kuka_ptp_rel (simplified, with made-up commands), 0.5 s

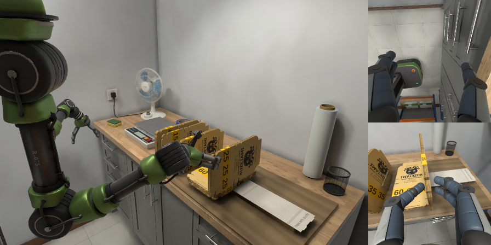R joints 35 -8 129 60 -83 51, 534 -362 1133, 88 -18 -44, -17 -98 5, 18, tips 0 -18 145, 12 17 147, -12 17 146. L joints 53 15 87 37 -82 115, 439 591 927, 3 2 -100, 98 -22 2, 126, tips 0 75 145, 12 -74 147, -12 -74 147. Torso joints 730. Base. Camera -21 -794 1538, 65 67 -36, 72 -69 0

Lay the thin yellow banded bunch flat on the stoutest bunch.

R: PTP_REL {A1 0.19, A2 0.06, A3 -0.29, A4 0.13, A5 -0.03, A6 -0.28}
R: GRIP(17.8)
